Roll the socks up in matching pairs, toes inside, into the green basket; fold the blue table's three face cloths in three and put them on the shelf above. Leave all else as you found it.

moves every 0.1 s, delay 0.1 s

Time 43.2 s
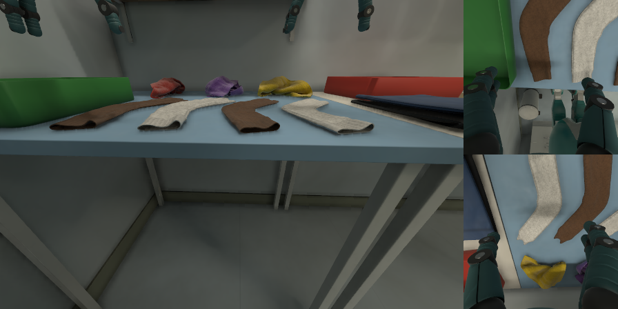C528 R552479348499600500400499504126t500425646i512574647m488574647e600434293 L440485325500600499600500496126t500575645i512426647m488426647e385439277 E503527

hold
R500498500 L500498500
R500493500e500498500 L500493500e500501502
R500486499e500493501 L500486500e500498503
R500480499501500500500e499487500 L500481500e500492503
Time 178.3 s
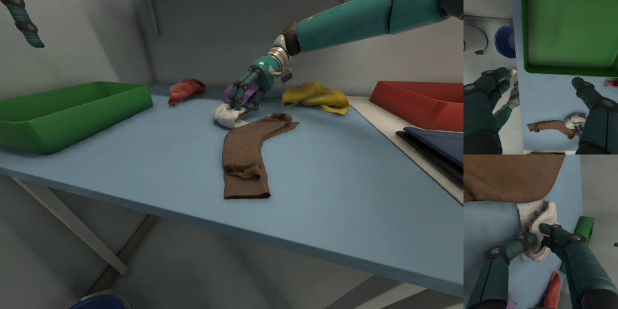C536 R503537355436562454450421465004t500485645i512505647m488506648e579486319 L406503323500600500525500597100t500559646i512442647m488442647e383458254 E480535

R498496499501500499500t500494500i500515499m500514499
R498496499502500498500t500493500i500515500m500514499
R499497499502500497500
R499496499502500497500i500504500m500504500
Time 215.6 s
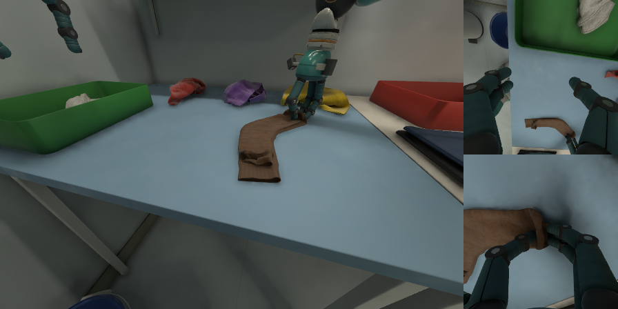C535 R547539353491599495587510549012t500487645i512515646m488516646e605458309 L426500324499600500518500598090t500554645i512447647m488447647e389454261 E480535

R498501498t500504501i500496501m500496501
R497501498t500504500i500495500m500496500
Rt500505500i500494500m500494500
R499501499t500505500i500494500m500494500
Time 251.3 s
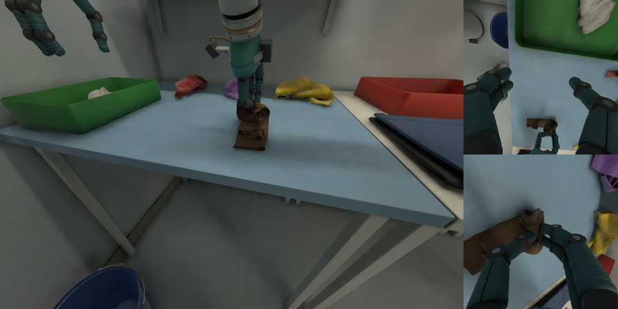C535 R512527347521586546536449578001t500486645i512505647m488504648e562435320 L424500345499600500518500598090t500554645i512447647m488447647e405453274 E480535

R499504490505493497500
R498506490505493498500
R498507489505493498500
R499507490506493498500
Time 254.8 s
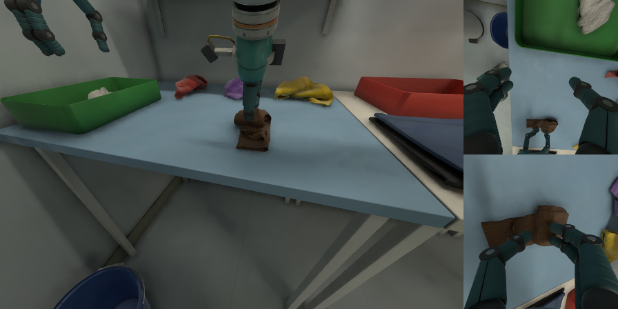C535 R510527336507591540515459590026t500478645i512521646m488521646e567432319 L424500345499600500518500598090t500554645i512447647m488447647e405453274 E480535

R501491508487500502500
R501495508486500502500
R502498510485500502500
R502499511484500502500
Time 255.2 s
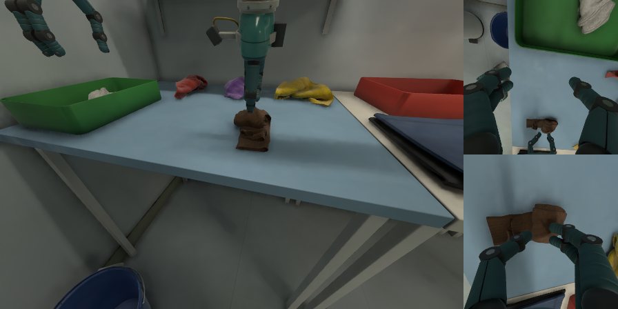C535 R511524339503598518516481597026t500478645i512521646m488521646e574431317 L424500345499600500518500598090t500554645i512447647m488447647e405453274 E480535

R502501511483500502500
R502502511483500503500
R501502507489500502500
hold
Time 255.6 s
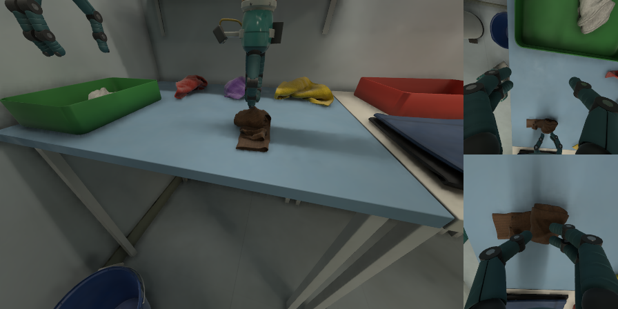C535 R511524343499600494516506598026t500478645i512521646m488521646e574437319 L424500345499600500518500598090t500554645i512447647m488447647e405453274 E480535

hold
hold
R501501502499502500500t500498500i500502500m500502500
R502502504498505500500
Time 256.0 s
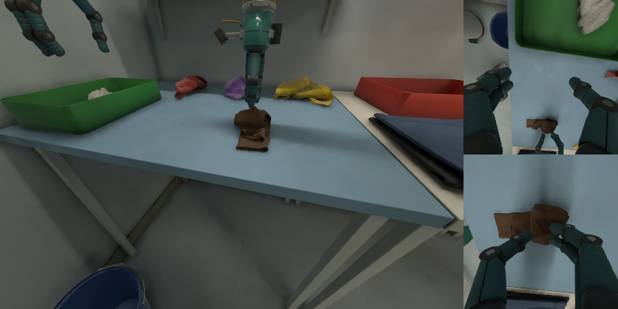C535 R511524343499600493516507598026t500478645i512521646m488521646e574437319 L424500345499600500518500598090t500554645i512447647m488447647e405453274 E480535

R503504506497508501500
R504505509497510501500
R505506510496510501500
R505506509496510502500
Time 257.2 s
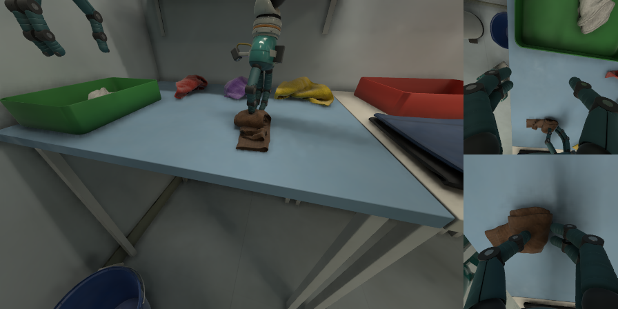C535 R515534351490598481548521585030t500476645i512523646m488523646e574446321 L424500345499600500518500598090t500554645i512447647m488447647e405453274 E480535

R499510500
R500509500
R500508500
R500505500
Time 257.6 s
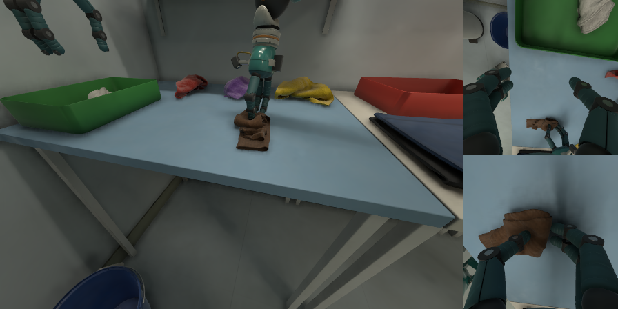C535 R515537351490598482548521585030t500476645i512523646m488523646e574447321 L424500345499600500518500598090t500554645i512447647m488447647e405453274 E480535

R500504500
R500504500
hold
Rt500500501
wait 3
R499503498500501500500t500505500i500496500m500495500
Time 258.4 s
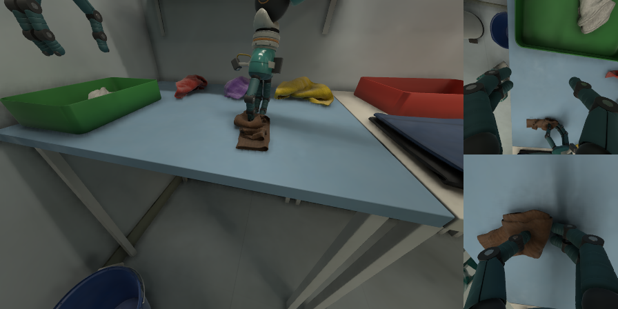C535 R515537351490598481547521585030t500476645i512523646m488523646e573447322 L424500345499600500518500598090t500554645i512447647m488447647e405453274 E480535

R499503497
R499503497500500500500t500505500i500496500m500495500
R499503497500500500500t500504500i500496500m500495500
R498503497t500504500i500496500m500495500
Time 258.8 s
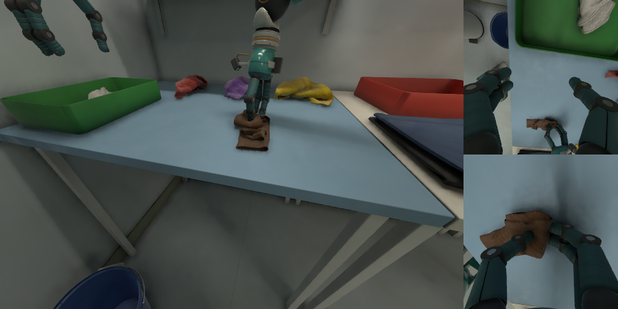C535 R514537350489597481548522585021t500481645i512519646m488518646e574447321 L424500345499600500518500598090t500554645i512447647m488447647e405453274 E480535

R498503497t500504500i500496500m500495500
R498503497i500495500m500495500
R499502497502500499500t500503501m500495500
R498501496504500498500t500503501i500495500m500495500
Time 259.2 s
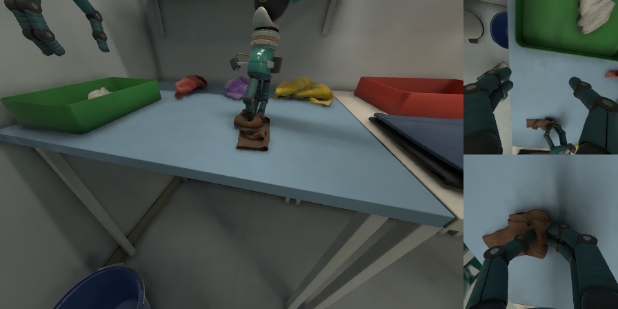C535 R513537349489597481548522585012t500485645i512515646m488513647e574447321 L424500345499600500518500598090t500554645i512447647m488447647e405453274 E480535

R498501496505500497500t500503501i500495500m500494500
R498502497506500496500t500504500i500495500m500494499
R499502498506500496500t500504500i500494500m500493499
R499502498504500498500t500499500i500493499m500492499
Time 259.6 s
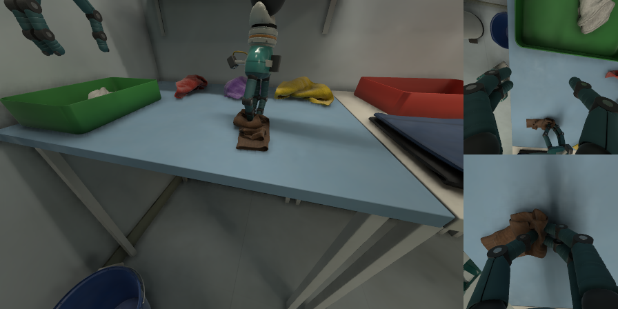C535 R513536348493599488549514586006t500488645i512512647m488510648e573444321 L424500345499600500518500598090t500554645i512447647m488447647e405453274 E480535

R500503499t500499500i500492499
Ri500492499m500496499
Ri500492499
Ri500496498m500495498
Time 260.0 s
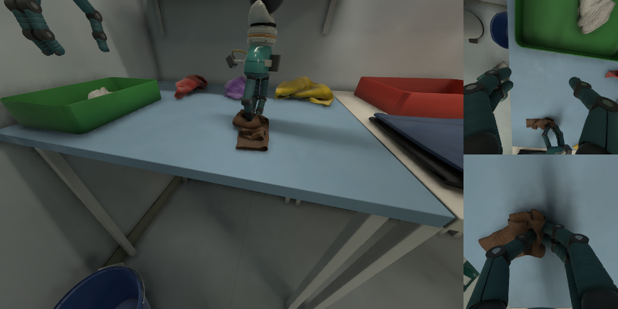C535 R513536348494599491549511587005t500485646i512507649m488507648e573443321 L424500345499600500518500598090t500554645i512447647m488447647e405453274 E480535

Rt500505498i500494497m500492497
Rt500508497i500492496m500490496
R500502499501500499500
R500500498502499498500
R500498498504499497500
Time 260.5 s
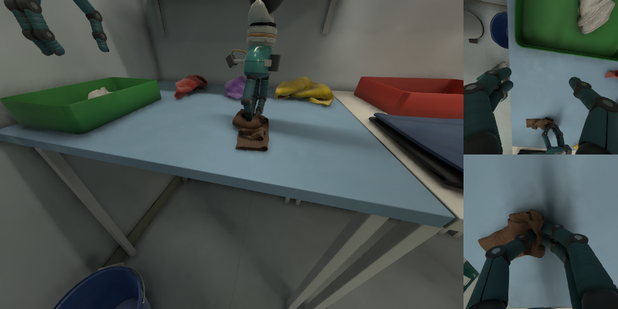C535 R513536348494599492549510587004t500485646i512507648m488506648e573443321 L424500345499600500518500598090t500554645i512447647m488447647e405453274 E480535

R500495497507499496500
R499491496509498495500
R499489495510498495500
R498489495511497495500e491482497
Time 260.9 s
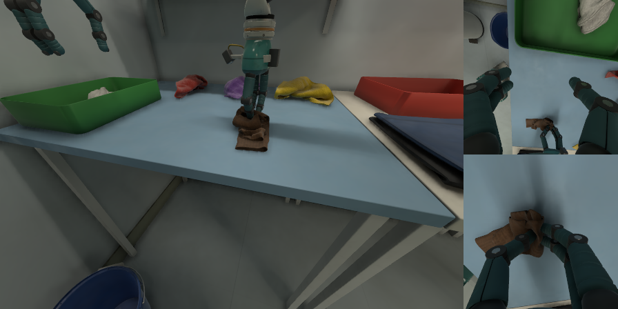C535 R513532347502600504547496588004t500485646i512507648m488505648e571437320 L424500345499600500518500598090t500554645i512447647m488447647e405452274 E480535

R498490494510497495500
R498490494510497495500
R499493492510497495500
R498491492511497495500
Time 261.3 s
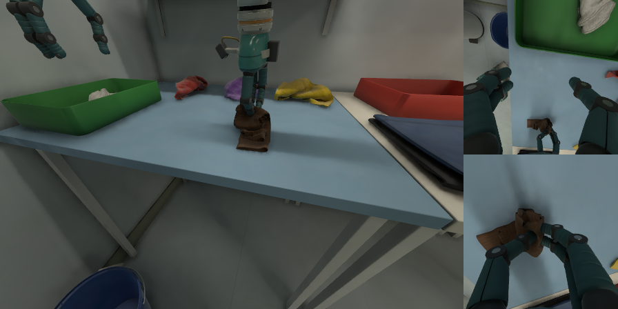C535 R512529344509598520542478588003t500485646i512506647m488505648e568431318 L424501345499600500518500598090t500554645i512447647m488447647e405453274 E480535

R498493491512497494500
R498496491512497494500
R498498491513497494500
R497498490513497495500e477493498
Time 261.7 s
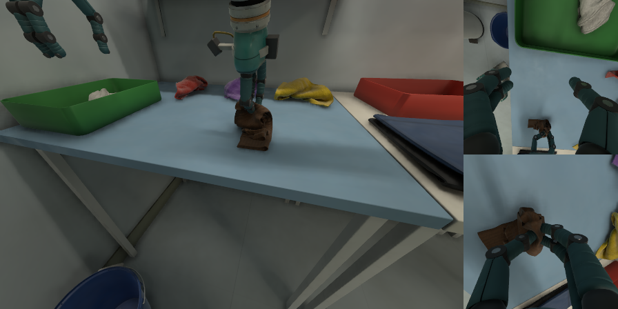C535 R512527341515592535536462585003t500485646i512506647m488505648e563428318 L424501345499600500518500598090t500554645i512447647m488447647e405453274 E480535

R497498489512497496500
R498499489509497497500
R498499489505497498500
R499502489500496499500
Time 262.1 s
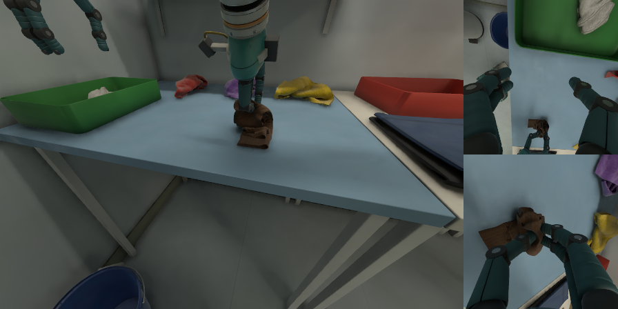C535 R513529337517585551528447580003t500486645i512506647m488505648e557429317 L426503343499600500516500599090t500554645i512447647m488447647e408456272 E480535

R498504490498496500500
R499505490498496501500
R498506489500496500500
R498507490503496499500
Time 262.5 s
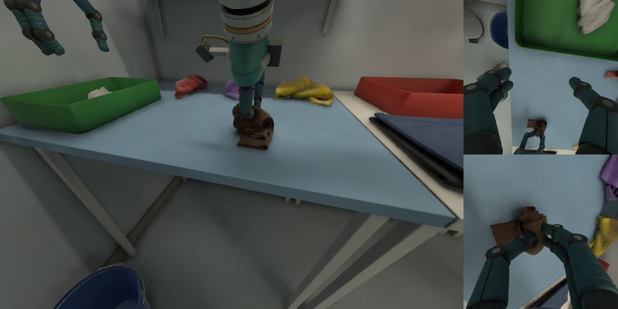C535 R512531332514585551523447582003t500486645i512506647m488505648e555430318 L426504343499600500516500599090t500554645i512447647m488447647e408456272 E480535

R499508491505496498500
R499508492506497498500
R498508491506497499500
R498507490505497499500
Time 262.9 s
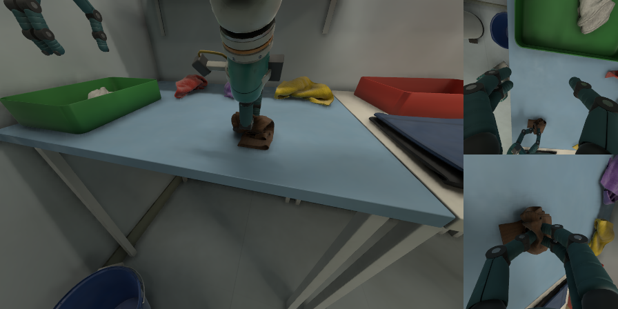C535 R512534328513581557517441579003t500486645i512506647m488505648e550432318 L426504343499600500516500599090t500554645i512447647m488447647e408456272 E480535

R499506490504497499500e483504499
R499504492503498500500e487504499
R499503494502499500500
R500503496
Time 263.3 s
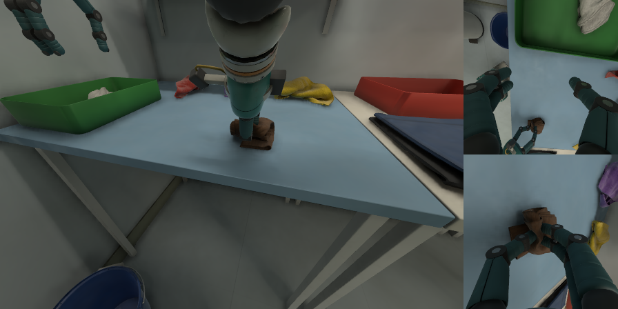C535 R508532325512577563516436575003t500486645i512506647m488505648e541431318 L424500345499600500518500598090t500554645i512447647m488447647e405452274 E480535

R500502498
hold
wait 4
R500499501
R501498502t500504498i500498498m500498498
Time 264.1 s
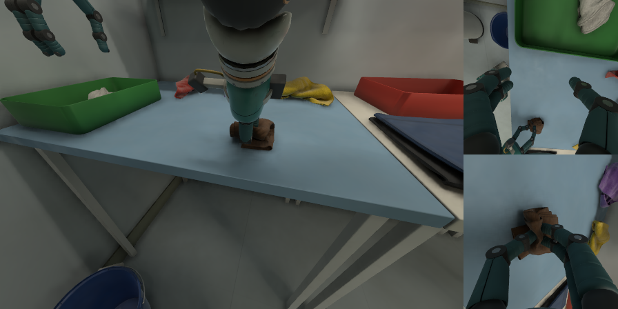C535 R508533325513577563515436575003t500486645i512506647m488505648e540432318 L424500345499600500518500598090t500554645i512447647m488447647e405453274 E480535

R501497503499500500500t500497500i500508499m500508499
R501497502t500493500i500514499m500515499
R500497502498500500500t500492500i500513499m500515499
R500497501497499501500i500509500m500510500
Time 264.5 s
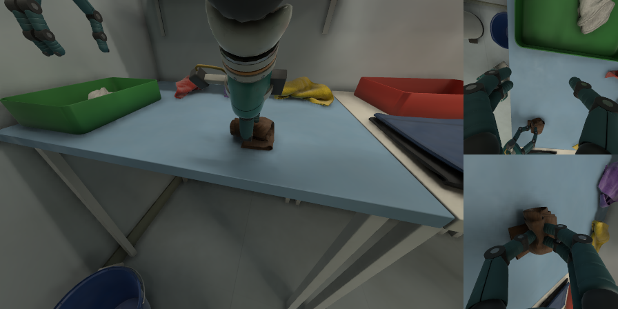C535 R509532325513578562515437576017t500481645i512515646m488515647e542430318 L424500345499600500518500598090t500554645i512447647m488447647e405453274 E480535

R500497501497500501500t500498500i500504500m500504500
R500497501496500501500
R500497500494500501500
R500498498492500501500
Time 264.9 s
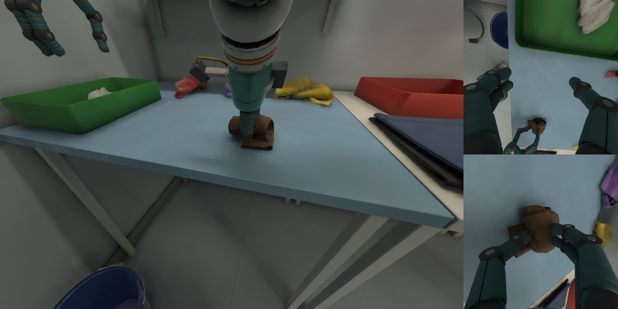C535 R509531326511581558516441579026t500478645i512521646m488521647e545429318 L424500345499600500518500598090t500554645i512447647m488447647e405453274 E480535

R500498497490500502500
R499497498489500502500
R499497500489500502500
R500496501490500502500
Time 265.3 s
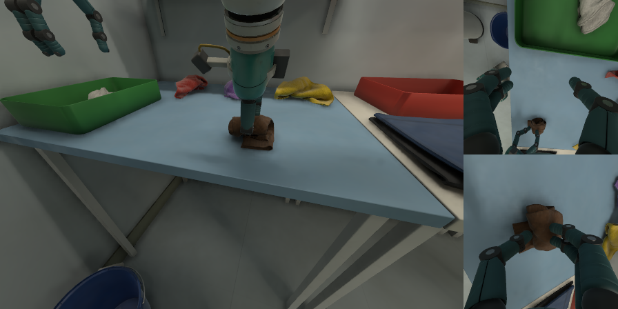C535 R509530324509588546517453587026t500478645i512521646m488521647e553426317 L424500345499600500518500598090t500554645i512447647m488447647e405453274 E480535

R501493502492500501500
R501490504493500501500
R501488505493500501500
R502488506493500502500
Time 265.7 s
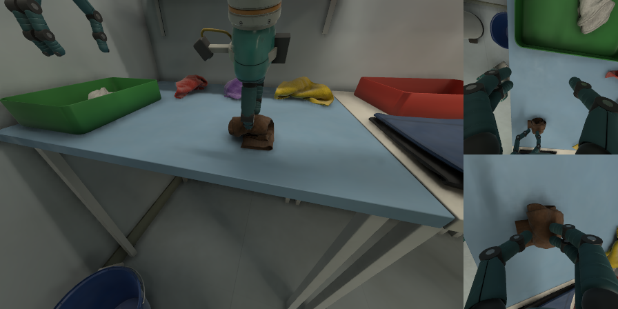C535 R509527325507594534518465592026t500478645i512521646m488521647e560424316 L424500345499600500518500598090t500554645i512447647m488447647e405453274 E480535

R502491507491500502500
R502494508490500502500
R502497510487500502500
R502499511485500502500
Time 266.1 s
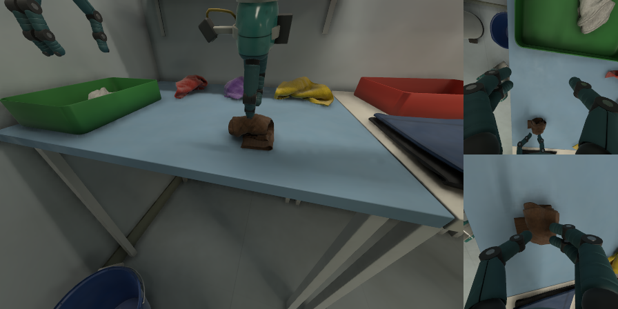C535 R509523328504598522519478596026t500478645i512521646m488521647e568423315 L424500345499600500518500598090t500554645i512447647m488447647e405453274 E480535

R502501511487500502500
R502501509489500502500
R502501508490500502500
R502502507491500502500e501506502
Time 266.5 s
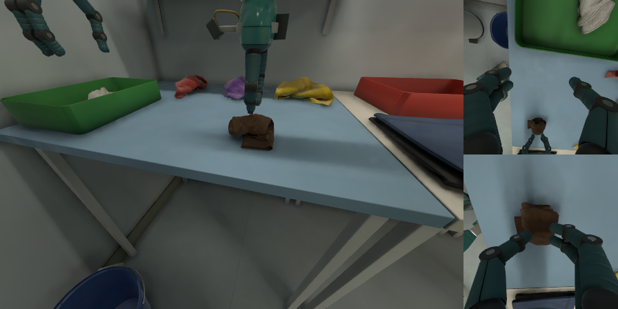C535 R510523332500600500520500598026t500478645i512521646m488521647e573429316 L424500345499600500518500598090t500554645i512447647m488447647e405453274 E480535

R501501504494500501500e499502501
Re500503501
hold
hold
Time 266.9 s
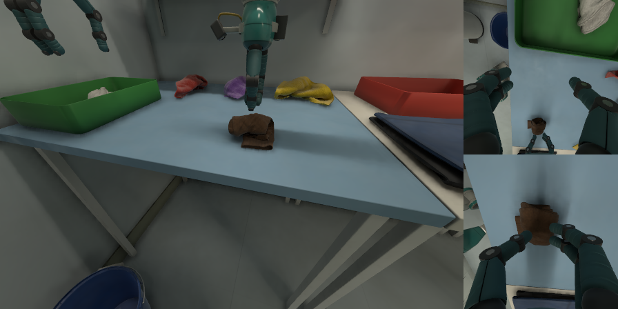C535 R512527333499600493518508598026t500478645i512521646m488521647e576433317 L426504343499600500516500599090t500554645i512447647m488447647e408457272 E480535

R500498501501501500500t500495500i500504500m500505500 L502500497500503500500t500502500i500498500m500498500
R501496502501502500500t500487500i500513500m500513500 L505501493500507500500
R501493502501503501500t500480500i500520500m500521500 L508502487500512500500m500498500
R501491503501504501500t500483500i500517500 L511502484500516500500
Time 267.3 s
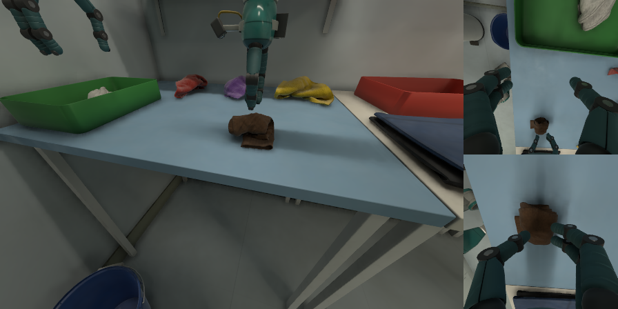C535 R513526333498600494519507598036t500473645i512526646m488526647e576433317 L427504342499600500521500598092t500555645i512446647m488446647e407457271 E480535

R501490504501505501500t500490500 L512501482500518500500
R501490505501505501500 L512502482499518500500
R501490504501505502500 L512502482499518500500
R502491504501506502500 L513502482500518499500
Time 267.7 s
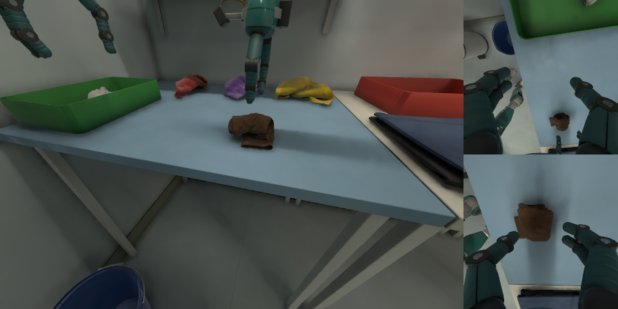C535 R513521335496600495527506596069t500456646i512542646m488542647e579431315 L433505333499600500548501588094t500556645i512445647m488445647e401458267 E480535

R502492505501506501500 L513502482500518499500
R502492505501506501500 L512502482500518500500
R501492506502506501500 L513502482500518500500
R501492506502507501500 L513502481499517500500
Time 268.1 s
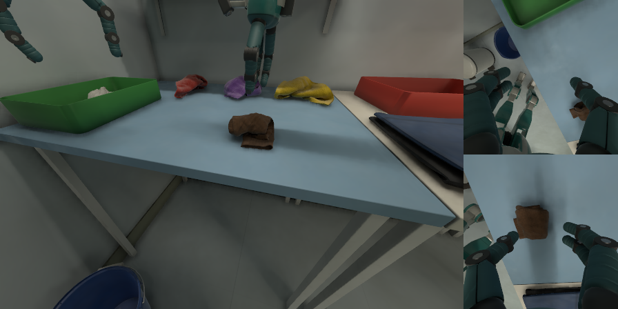C535 R514518337494600497534505594069t500456646i512542646m488543647e581430314 L438506327500600500568500573094t500556645i512445647m488445647e398459264 E480535

R502493506502507501500e503493496 L513502480499517500500
R502494506502507502500 L513502481500518499500
R501495506502507502500 L513502481500518499500
R500496507501507501500 L513503481500518499500
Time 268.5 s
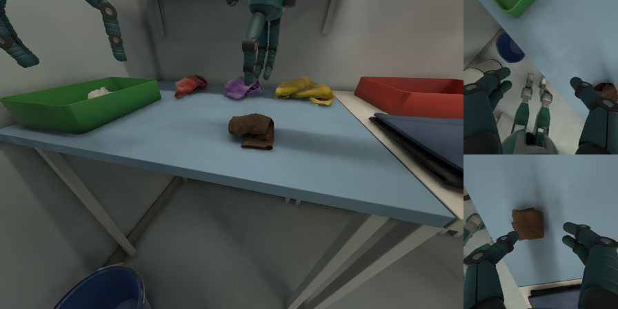C535 R512511340491600501545503589069t500456646i512542646m488543647e580424312 L441502320500600500586500551094t500556645i512445647m488445647e392456265 E480535

R499495508502508501500 L513502482500518499500
R498495507502508502500 L512502482500517499500
R498495507502508502500 L512502482500517499500
R498496508502508501500 L512502482500518499500
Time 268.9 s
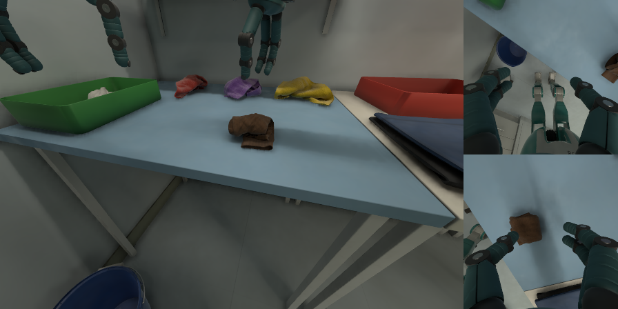C535 R512509344489599505556502583069t500456646i512542646m488543647e581423311 L447504311502600500597498523094t500556645i512445647m488445647e389457263 E480535

R498496509502508501500 L512502483500518499500
R498497509502508502500 L512502483500517498500
R498497508502508502500 L511502484499516498500
R498498507502507501500 L510502486499515499500
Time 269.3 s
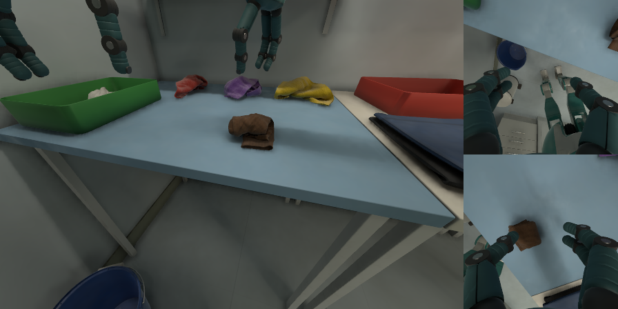C535 R511507347488599509565501576069t500456646i512542646m488543647e580423311 L452504304504600500600496500094t500556645i512445647m488445647e389458262 E480535

R498499506502505501500 L508501489500511499500
R499500504501503501500 L505501493500507499500
R500500502501502500500 L502501497500504500500
hold
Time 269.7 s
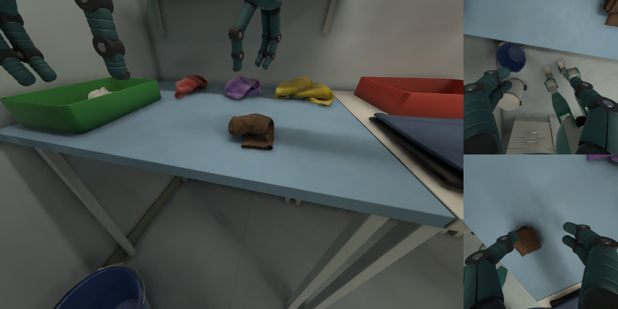C535 R510507350487598512571501571069t500456646i512542646m488543647e580422312 L455505299505600499598495483094t500556645i512445647m488445647e389459262 E480535

hold
hold
B501501497
B505504488
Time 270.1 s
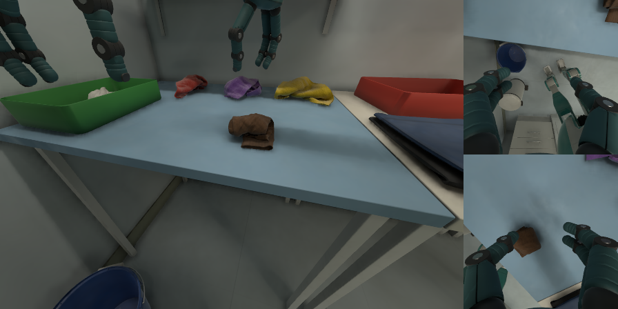C535 R510507350488598513572500570069t500456646i512542646m488543647e580422312 L455505299505600499598495481094t500556645i512445647m488445647e389459262 E480535

B510508474
B514512460
B519515449
B523518439
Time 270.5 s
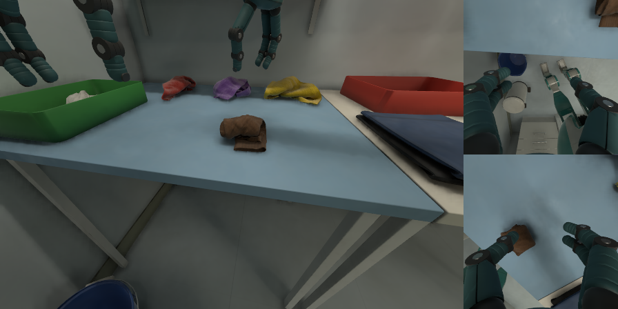C536 R511508346488598513575500567069t500456646i512542646m488543647e578424305 L454507298505600499597495477094t500556645i512445647m488445647e385461264 E480535

B525520432
B527521427
B528521425
R500500500 L500500500 B528521426
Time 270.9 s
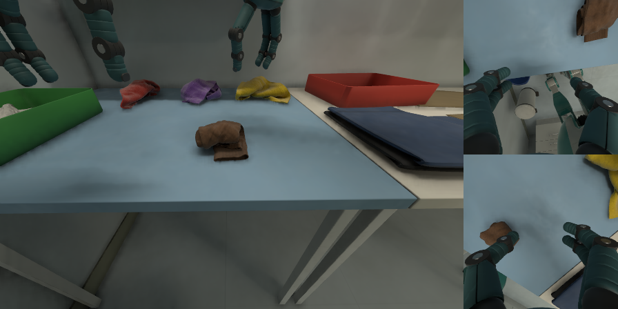C536 R512511350488598513573500569069t500456646i512542646m488543647e580426311 L457509300505600499598495480094t500556645i512445647m488445647e389463260 E480535

B527520429
B524519436
B521517443
B517513454
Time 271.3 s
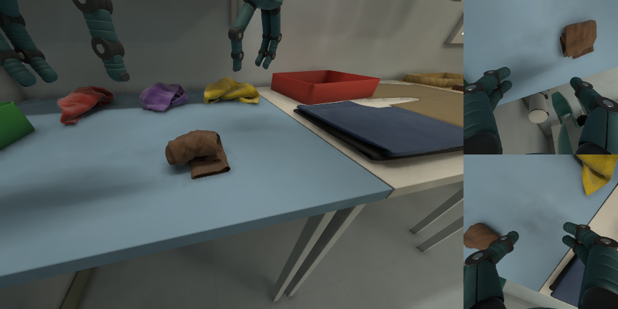C536 R512512351488598513572500569069t500456646i512542646m488543647e580427313 L456510300505600499598495481094t500556645i512445647m488445647e389464261 E480535

B512510466
B507506479
hold
hold
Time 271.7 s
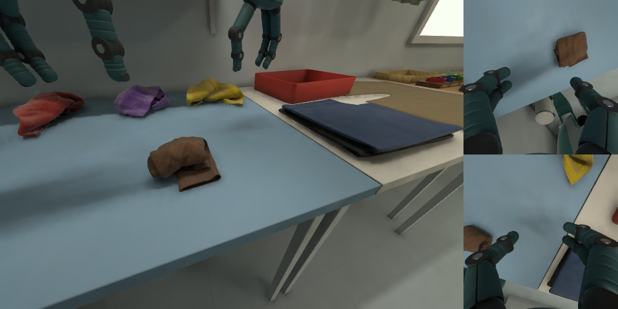C536 R509507349488598513571500570069t500456646i512542646m488543647e579422311 L455505297505600499598495482094t500556645i512445647m488445647e389460260 E480535

hold
hold
hold
R499500501500501500500 L502500501500503499500
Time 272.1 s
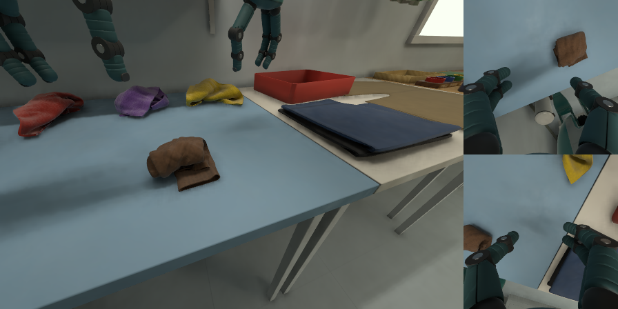C535 R509507349488598513571500571069t500456646i512542646m488543647e579422312 L455505297505600499598495483094t500556645i512445647m488445647e388460260 E480535

R499500502500502501500 L506500501500506499500
R498500504501503501500 L510501502499511498500
R497500507502504501500 L513502503499514497500
R495500508502505502500 L514503503499515497500
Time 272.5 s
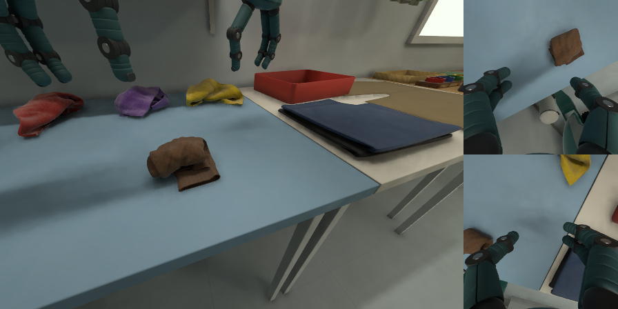C535 R508507351487598514574500568069t500456646i512542646m488543647e578423312 L459506298508600497595492468094t500556645i512445647m488445647e391461262 E480535

R495500508502505502500 L513504503499516497500
R495500507502505502500 L513505503499516497500
R494501508503505502500 L512506503499515498500
R494501508503505502500 L512507503498515498500
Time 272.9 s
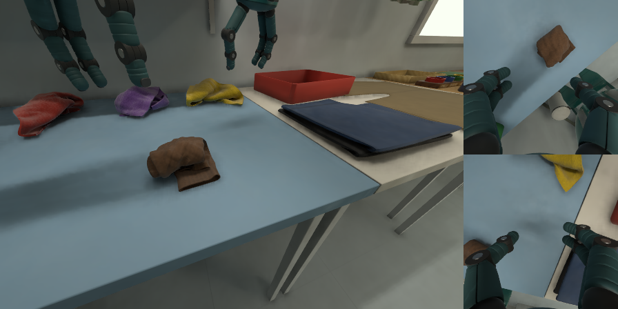C536 R506507354486597518578500562069t500456646i512542646m488543647e577423312 L464507299511599494586488450094t500556645i512445647m488445647e394463265 E480535

R493500509503505502500 L511507503498516497500
R493500509503506502500 L511508503498516497500
R493501509504506503500 L511508502498515498500
R492501510504505503500 L511509503498515498500
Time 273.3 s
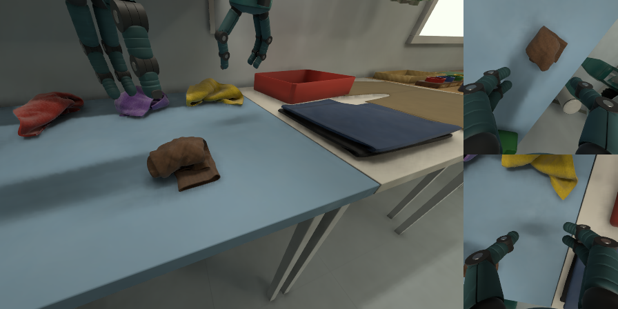C536 R503507358484596525584500555069t500456646i512542646m488543647e574423313 L469511300512598487569482430094t500556645i512445647m488445647e400466269 E480535

R492500510504505503500 L511510503498515498500
R492500510504506503500 L510511503498515498500
R492501509504506502500e489497501 L509511503498516498500
R492501509504505502500e489497501 L509513503497516498500
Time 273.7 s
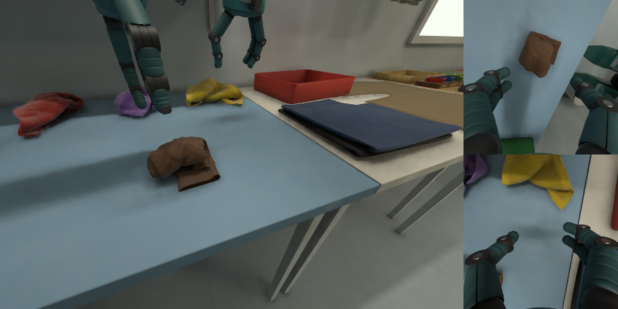C536 R499508363483593531588500547069t500456646i512542646m488543647e570423314 L474516302511597481550478416094t500556645i512445647m488445647e405469272 E480535

R491500510505505502500e490498501 L508515502497515499500
R491501511505505503500e489498501 L507518502497514499500
R491502511506505503500e490501502 L506521502498513499500
R490501511506505502500e489501502 L504522501499509499500
